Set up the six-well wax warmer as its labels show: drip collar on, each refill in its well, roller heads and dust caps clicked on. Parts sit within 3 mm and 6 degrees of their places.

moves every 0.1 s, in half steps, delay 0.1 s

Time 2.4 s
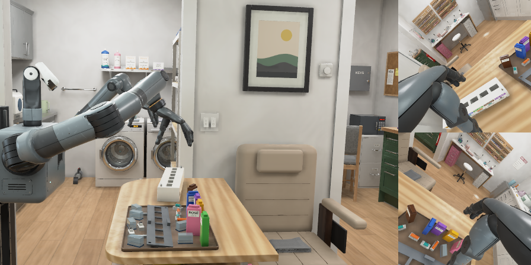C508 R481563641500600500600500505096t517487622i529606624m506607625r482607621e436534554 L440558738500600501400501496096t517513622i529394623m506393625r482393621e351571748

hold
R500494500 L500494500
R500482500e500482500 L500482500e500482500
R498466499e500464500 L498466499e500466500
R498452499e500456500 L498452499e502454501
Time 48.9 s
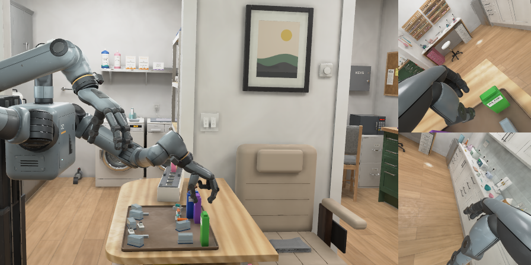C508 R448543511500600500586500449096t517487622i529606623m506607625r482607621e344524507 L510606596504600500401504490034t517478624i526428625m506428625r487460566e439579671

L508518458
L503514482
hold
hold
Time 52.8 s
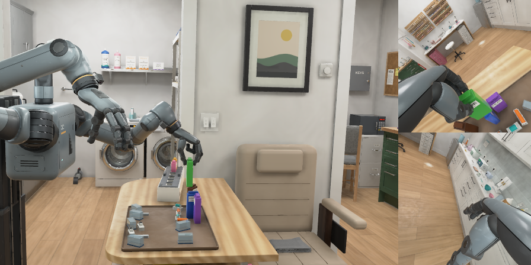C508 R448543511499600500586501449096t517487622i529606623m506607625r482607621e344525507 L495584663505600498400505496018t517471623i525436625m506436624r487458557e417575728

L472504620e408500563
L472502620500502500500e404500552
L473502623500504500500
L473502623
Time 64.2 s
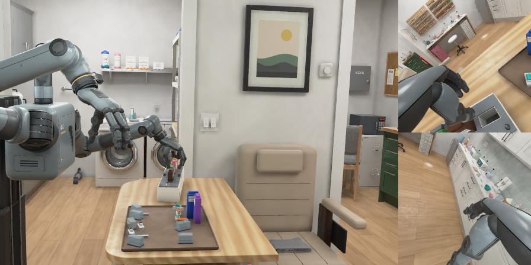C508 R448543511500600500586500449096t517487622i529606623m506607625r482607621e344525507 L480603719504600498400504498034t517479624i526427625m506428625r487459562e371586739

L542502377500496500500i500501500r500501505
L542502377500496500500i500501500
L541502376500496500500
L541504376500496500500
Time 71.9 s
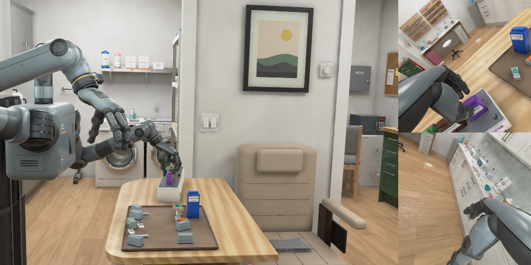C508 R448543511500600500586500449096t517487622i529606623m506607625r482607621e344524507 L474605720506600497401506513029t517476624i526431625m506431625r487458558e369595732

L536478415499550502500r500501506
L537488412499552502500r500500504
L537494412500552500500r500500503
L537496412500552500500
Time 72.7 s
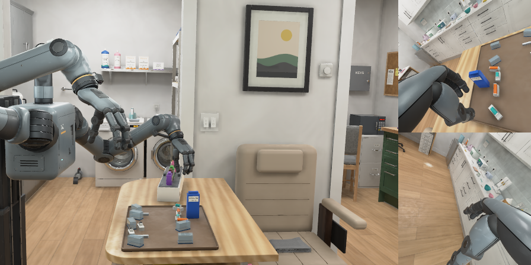C508 R448543511500600500586500449096t517487622i529606623m506607625r482607621e344524507 L490600681501600495440504580034t516479623i526428625m506428625r487460566e403589728

L537506413501552498500
L534518419498548499500
L531528428498542499500
L519534452501528498500
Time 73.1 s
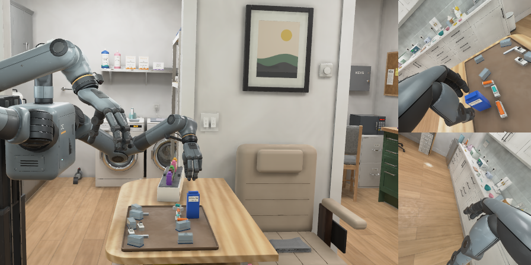C508 R448543511500600500586500449096t517487622i529606623m506607625r482607621e344524507 L498602662499600495474504597034t516479623i526428625m506428625r487460566e420586717

L510536476501514498500
L503524493
hold
hold
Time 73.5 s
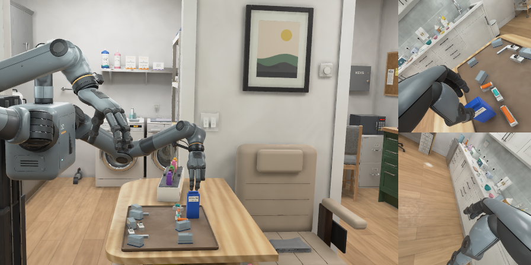C508 R448543511500600500586501449096t517487622i529606623m506607625r482607621e344524507 L500608657499600496484504599034t516479623i526428625m506428625r487460566e421586714

hold
L501518503
L501536503
L499542502
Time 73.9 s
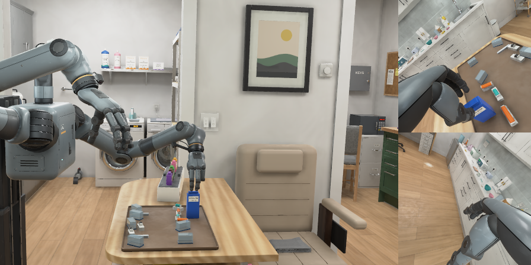C508 R448543511500600500586501449096t517487622i529606623m506607625r482607621e344524507 L500611657499600496484504599034t516479623i526428625m506428625r487460566e420588714

L501536503501500498500
L499522502
L500506500
hold
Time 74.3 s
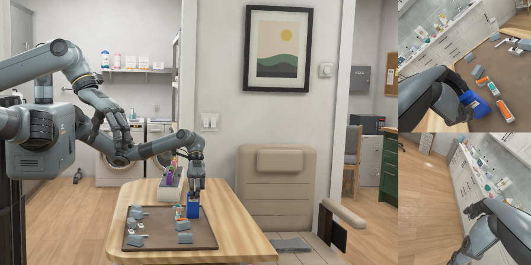C508 R448543511500600500586501449096t517487622i529606623m506607625r482607621e344524507 L500618658500600496484504599034t516479623i526428625m506428625r487460566e419589714

hold
L500500500t500497500i500503500m500504500
Lt500495500i499505500m500506500
Li499506500m500506500
Lt500496500i499506500m500506500
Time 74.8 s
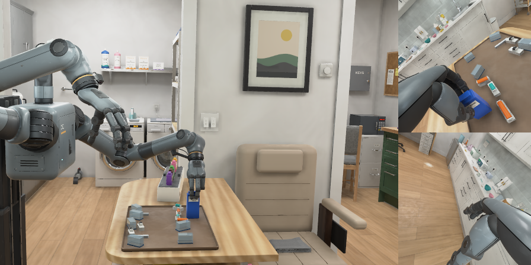C508 R448543511500600500586501449096t517487622i529606623m506607625r482607621e344524507 L500617658500600496484504599027t516475623i525432625m506432625r487460566e419589714

Lt500496500i499506500m500506500
Li499506500m500506500
Lt501496499i500503499m500503498
L500496500t502485496i500506498m500506497r500500498
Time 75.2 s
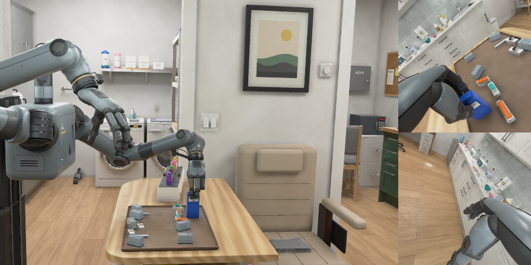C508 R448543511500600500586501449096t517487622i529606623m506607625r482607621e344524507 L500617658500600496484504599021t516474624i525437625m506437626r487460566e419589714

L499478504500498500500t503476492i499510496m500510495r500500497
L497454512500496500500t503474491i499512496m500511495
L490436537500488500500t502474491i499514495m500513494r500500497
L483426564500478500500r500500497
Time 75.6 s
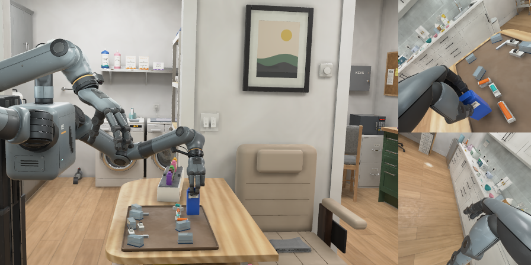C508 R448543511499600500586501449096t517487622i529606623m506607625r482607621e344524507 L500611660500600496481504598018t517472623i525437625m506437625r487460564e419587717

L479432591500470500500
L475444606500464500500t503475491r500500497
L474454614500462500500
L472460618499460502500
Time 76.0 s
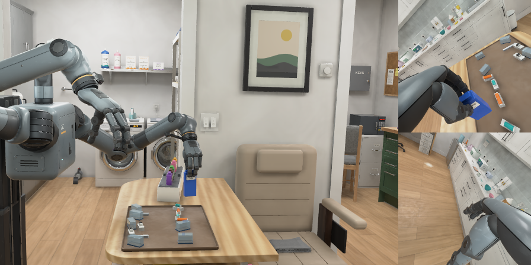C508 R448543511499600500586501449096t517487622i529606623m506607625r482607621e344524507 L495597681502600496458504591018t516472623i525437625m506437625r487460560e407584729

L472466618499460502500m500513495r500499498
L472468618500460500500e442494533
L472468618500460500500
L472468618500458500500r500499499
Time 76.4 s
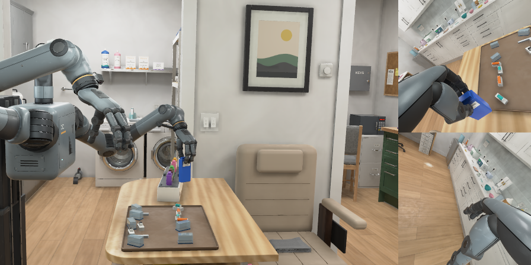C508 R448543511499600500586501449096t517487622i529606623m506607625r482607621e344525507 L489590707503600496432505573018t516472623i525437625m506437625r487459558e394583737

L474466621502458501500
L474468621502460501500
L472468618500460500500
L472468618500460500500
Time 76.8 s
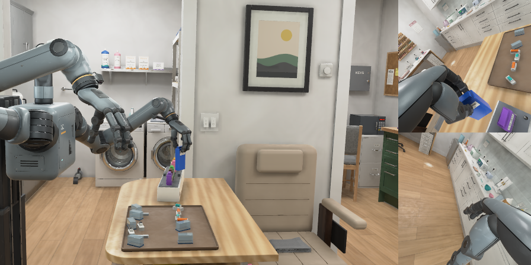C508 R448543511500600500586501449096t517487622i529606623m506607625r482607621e344525507 L483583734504600497413505549018t516472623i525437625m506437625r487458557e385579741

L472470618501460503500
L472476618501458503500
L475498617500458500500
L476528609501462498500
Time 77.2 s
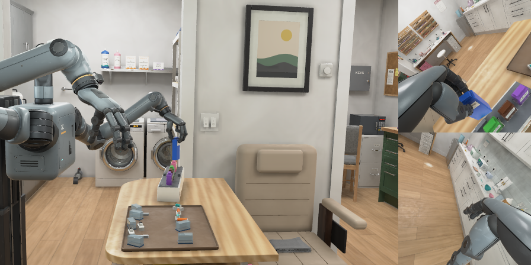C508 R448543511500600500586501449096t517487622i529606623m506607625r482607621e344525507 L477577761504600498402504519018t516472623i525437625m506437625r487458557e380576743

L483564575502474501500
L493588538502488501500
L499580513502496501500
L499556502
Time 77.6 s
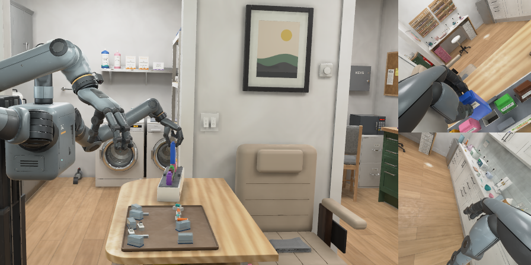C508 R448543511500600500586501449096t517487622i529606623m506607625r482607621e344525507 L474592775504600499400504503018t516472623i525437625m506437625r487458557e376581741

L501528498
hold
hold
hold
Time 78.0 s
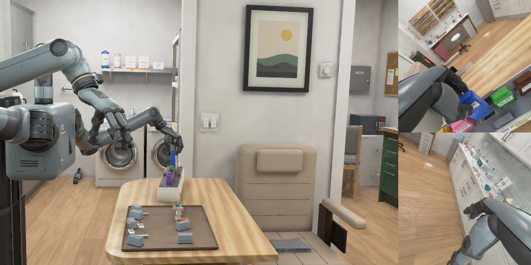C508 R448543511500600500586501449096t517487622i529606623m506607625r482607621e344525507 L474597775504600499400504502018t516472623i525437625m506437625r487458557e375583740

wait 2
L499498497
hold
Lt504475491m500513494r500499499
L500498500
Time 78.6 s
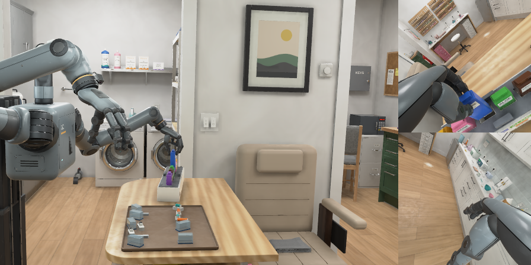C508 R448543511500600500586501449096t517487622i529606623m506607625r482607621e344525507 L474597775504600499400504503018t516472623i525437625m506437625r487458557e375583740

hold
hold
L498512499
L496524500
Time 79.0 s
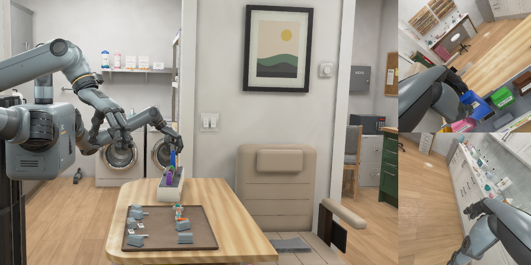C508 R448543511500600500586501449096t517487622i529606623m506607625r482607621e344525507 L474597775504600499400504503018t517472623i525437625m506437625r486457556e375583740

L497532501500502500500
L500536500
L500548500
L500556500
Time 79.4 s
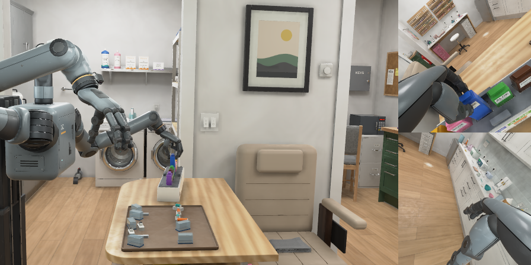C508 R448543511500600500586501449096t517487622i529606623m506607625r482607621e344525507 L473605775504600499400504503018t517472623i525437625m506437625r486457556e374586738

L500548500
L500534500
L498516499
hold
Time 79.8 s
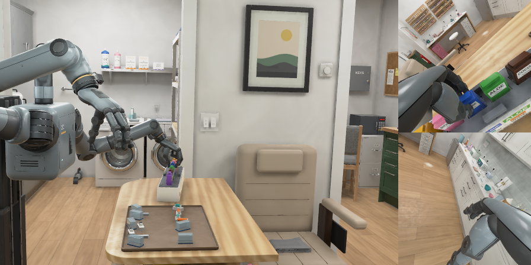C508 R448543511500600500586501449096t517487622i529606623m506607625r482607621e344525507 L473614775504600499400504503018t517472623i525437625m506437625r486457556e373589737

hold
L500502500
Lt503481494i499510497m500510496
Lt501493499i500504499m500503499
L500504500t500501500i500499500m500499500
Lt500501500i500499500m500499500
L500498500t500501500i500498500m500498500
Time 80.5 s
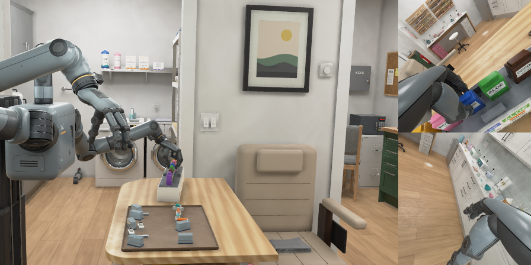C508 R448543511500600500586501449096t517487622i529606623m506607625r482607621e344525507 L473614775504600499400504503022t516474623i525435625m506436625r486457556e373589737

L499478497t500502500i500498500m500498500
L501452492t500505500i501494500m500493500r500501502
L503430471500498500500r500501505
L505420444t500502500m500496500r500501505
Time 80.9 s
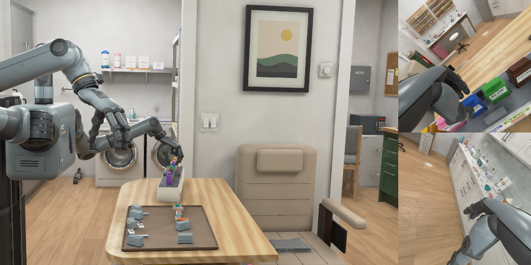C508 R448543511500600500586501449096t517487622i529606623m506607625r482607621e344525507 L474605772504600499400504503031t516478623i526430625m506430625r487458558e373587738

L509438411502498501500r500501505
L513466387502496501500r500501505
L513496374499494502500r500501505
L514512372
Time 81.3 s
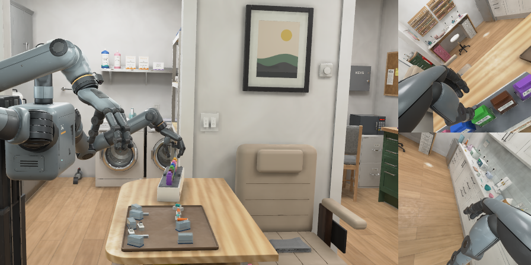C508 R448543511499600500586501449096t517487622i529606623m506607625r482607621e344525507 L476596749504600500400504500032t516478623i526429625m506429625r487459565e372589737

L515522375500496500500
L515526375500496500500
L514526372498496499500
L513524374500496500500
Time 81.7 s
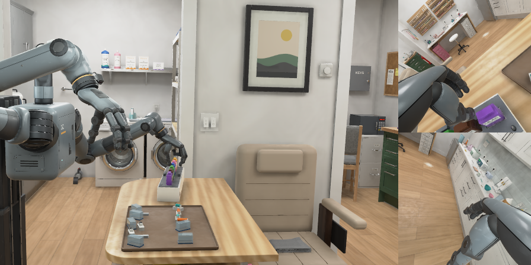C508 R448543511499600500586501449096t517487622i529606623m506607625r482607621e344525507 L479601720504600500400504497032t516478623i526429625m506429625r487460566e374593733

L515526375500494500500
L515526375e546526471
L513528374500496500500
L513532376500496500500
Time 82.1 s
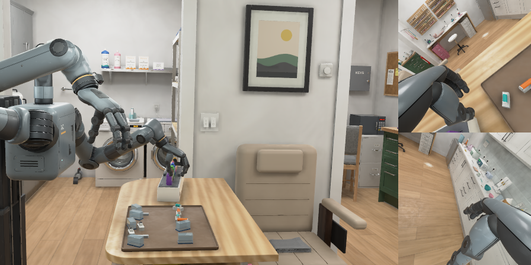C508 R448543511500600500586500449096t517487622i529606623m506607625r482607621e344525507 L483607692504600500400504493032t516478623i526429625m506429625r487460566e384599727

L513542380500496500500
L513554387500496500500
L512570406
L508578430500498500500
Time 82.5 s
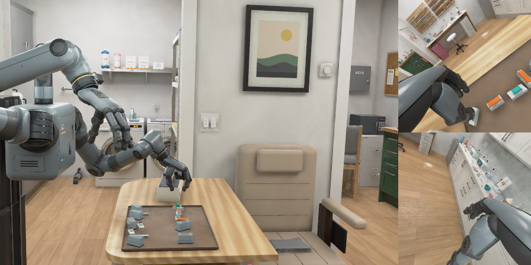C508 R448543511500600500586501449096t517487622i529606623m506607625r482607621e344525507 L485619668504600501401504490032t516478623i526429625m506429625r487460566e393604717

L503570460
L500554483
L499530497
hold
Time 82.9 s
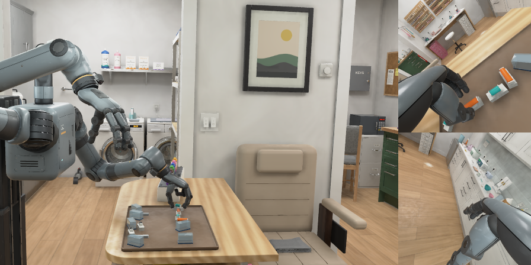C508 R448543511500600500586501449096t517487622i529606623m506607625r482607621e344525507 L486630662504600501401504489032t516478623i526429625m506429625r487460566e392607714

hold
hold
L501512503498500499500t500498500i500502500m500502500
L500526504496500500500t501494499i500504499m500504499
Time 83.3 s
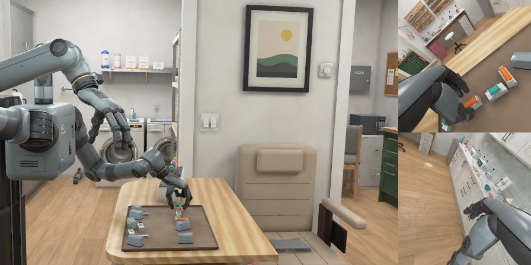C508 R448543511500600500586501449096t517487622i529606623m506607625r482607621e344525507 L486631662504600500401504489032t516477623i526429625m506429625r487460566e391607714

L501532503t500498500i500502500m500502500
L502526501
L500516500m500499500
hold
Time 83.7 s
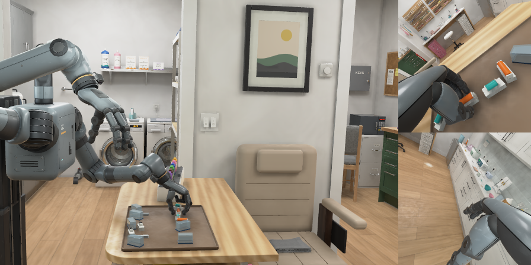C508 R448543511500600500586501449096t517487622i529606623m506607625r482607621e344525507 L486637663504600499401504489027t517475623i526431625m506431625r487460566e389608714

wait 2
L500502500t500495500i499506500m500505500
hold
Li499506500m500505500
L500500500t500495500i499506500m500505500
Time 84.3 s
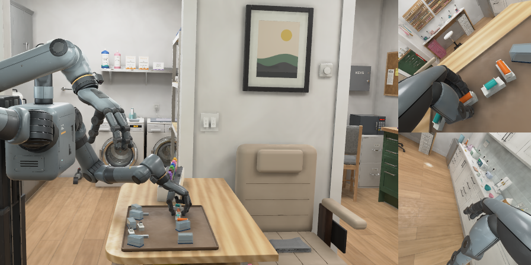C508 R448543511500600500586501449096t517487622i529606623m506607625r482607621e344525507 L486637663504600499401504489020t516472624i525436625m506435625r487460566e389608714

Lt500496500i499506500m500505500
Lt501500500m500505500
Lt501495499i500504499m500502499
L500496500t502484495i499508497m500506497r500500498
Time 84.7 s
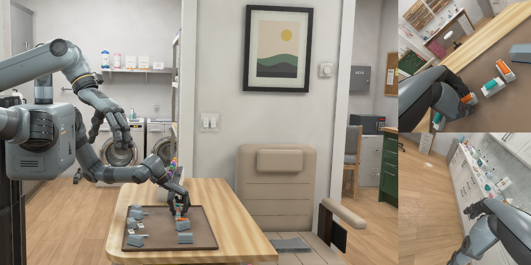C508 R448543511500600500586501449096t517487622i529606623m506607625r482607621e344525507 L486637663504600499401504489016t517472624i525440626m506439625r487460566e389608714

L500478500t503474491i499512495m500509495r500500497
L499452502t503473490i499513495m500510495e514488508
L498424510t503473490i499515494m500511495r500500497e520482514
L497402523r500500497
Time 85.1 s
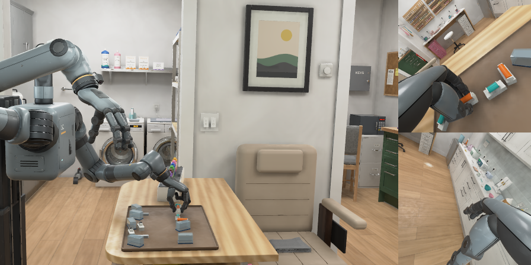C508 R448543511500600500586501449096t517487622i529606623m506607625r482607621e344524507 L486630663504600498401504489013t516469623i525440625m506440624r487460564e392606715

L493400551500502500500
L490410580500504500500r500500497
L485430602500504500500
L485448614500504500500
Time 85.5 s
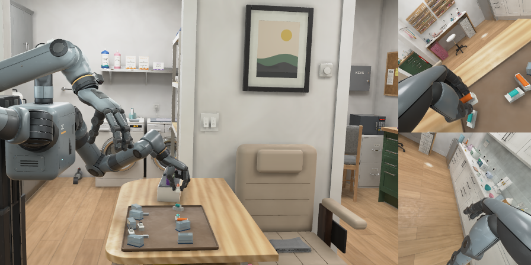C508 R448543510499600500586501449096t517487622i529606623m506607625r482607621e344524507 L484609676505600499401505491012t516469623i525441625m506440624r487459560e390601723

L484464621499506502500r500499498
L484474623499506502500
L483478624500504500500
L485480625501504498500r500499499
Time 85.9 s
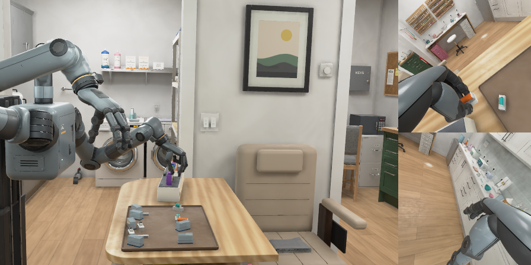C508 R448543511500600500586501449096t517487622i529606623m506607625r482607621e344525507 L481602703504600498400504495012t516469623i525441625m506440624r487459558e378596731

L485480625500504500500
L482480626500504500500
L484484627500504500500
L485490625502504501500
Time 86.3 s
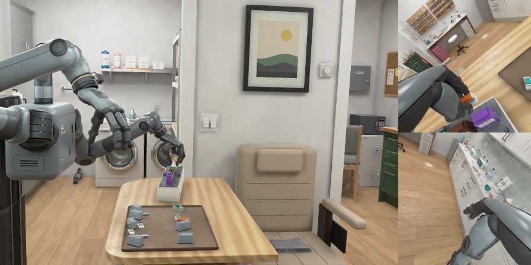C508 R448543511500600500586501449096t517487622i529606623m506607625r482607621e344525507 L477598731504600498400504498012t516469623i525441625m506440624r487458557e372592734

L485502614502504501500
L486516600500504500500
L491530567
L497534535
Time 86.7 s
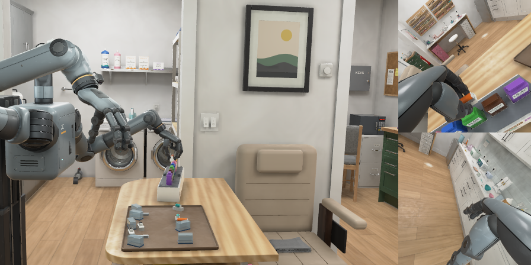C508 R448543511500600500586501449096t517487622i529606623m506607625r482607621e344525507 L474600755504600498400504502012t516469623i525441625m506440624r487458557e371590736

L499522513
L499508502
hold
hold
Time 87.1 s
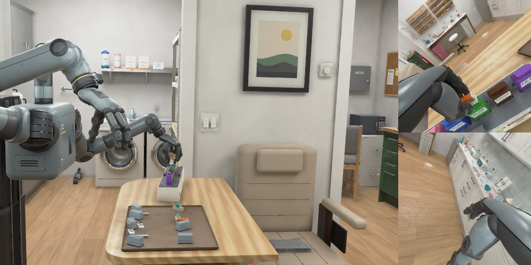C508 R448543511500600500586501449096t517487622i529606623m506607625r482607621e344524507 L473604758504600498400504502012t516469623i525441625m506440624r487458557e370590736

L500502500500498500500t505469487i499517493m500513494
L503508499499494502500t506463483i498520491m500516492
L503510499499494502500t506462482i498521491m500517492r500499499
L503510499499496502500
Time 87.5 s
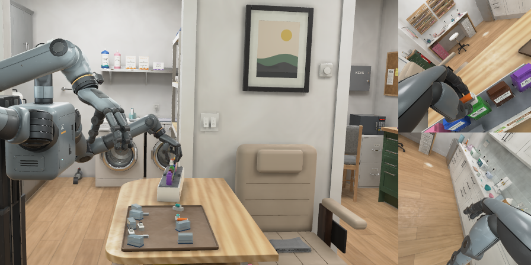C508 R448543511500600500586501449096t517487622i529606623m506607625r482607621e344524507 L474605758503600498400503499012t516469623i525441625m506440624r486458557e370591735

L500512500
L500514500
L500520500
L500530500
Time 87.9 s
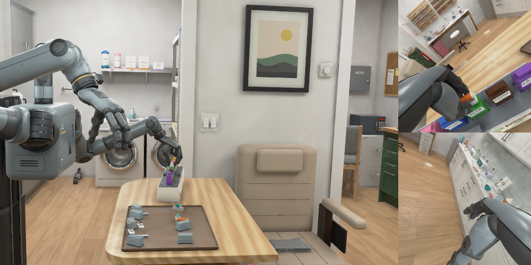C508 R448543511500600500586501449096t517487622i529606623m506607625r482607621e344524507 L474607758503600498400503498012t516468623i525441625m506440624r486457556e370591735

L500540500
L500550500
L501548503
L501540503
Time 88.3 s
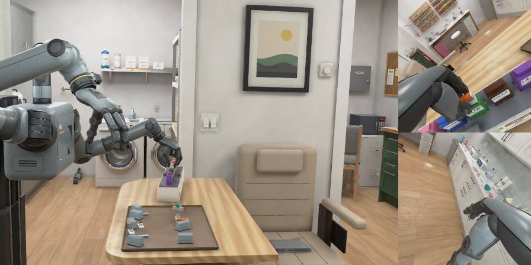C508 R447543510500600501586500449096t517487622i529606623m506607625r482607621e344524507 L474609758504600499400504498012t515469623i525441625m506440624r486457556e369592734

L499518502
L499500504
L501498503
L500498500
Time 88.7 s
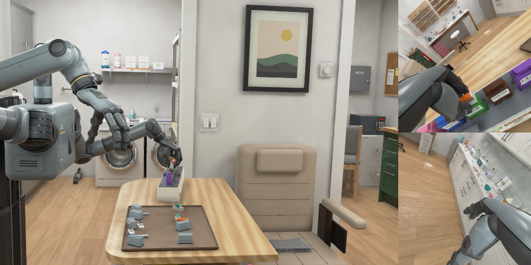C508 R448543511500600500586501449096t517487622i529606623m506607625r482607621e344525507 L474609758503600498400503498012t515469623i525441625m506440624r486457556e370592734

hold
Lm500517491
Lt505470488i499516494m500513494
L500498500t501489497i500505498m500505498
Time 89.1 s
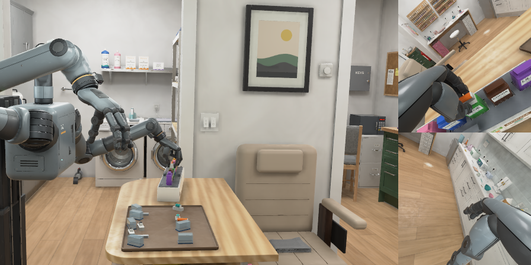C508 R448543511500600500586501449096t517487622i529606623m506607625r482607621e344525507 L474609758503600498400503498012t515469623i525441625m506440624r486457556e370592734

Lt500501500i500499500m500499500
Lt500501500i500499500
Lt500501500i500498500m500498500
Lt500501500i500498500m500498500
L500498500t501504499i501493499m500494500r500501502
